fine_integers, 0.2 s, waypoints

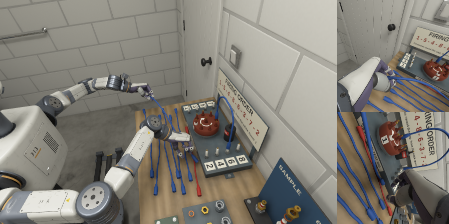R 692 -19 900, 20 -45 -87, 94 35 4, 14, tips 15 27 125, 15 67 125, 6 44 74, -10 40 67, -22 39 60. L 560 327 975, 55 -48 -68, -66 -75 0, 0, tips 11 -41 122, 18 -48 124, 7 -45 62, -10 -44 55, -22 -42 50. Base. Camera 630 -478 1580, 1 74 -67, 99 -10 -10
69181,-1869,90021,15383,21942,-3588,1365,1465,2673,12461,1531,6716,12527,624,4360,7425,-1021,4039,6651,-2169,3916,5977,56016,32732,97488,24798,-9334,10813,0,1117,-4125,12244,1776,-4819,12372,675,-4476,6203,-1022,-4371,5548,-2197,-4194,5033,0,0,0

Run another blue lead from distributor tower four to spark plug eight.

70079,-791,88669,15190,22481,-1767,1383,1481,2674,12466,1589,6731,12523,617,4388,7357,-1033,4053,6653,-2143,3920,5984,56040,32693,97498,24778,-9346,10825,0,1712,-5980,11495,2053,-3080,11490,672,-4472,6208,-1034,-4344,5516,-2140,-4148,5067,2,-10,1
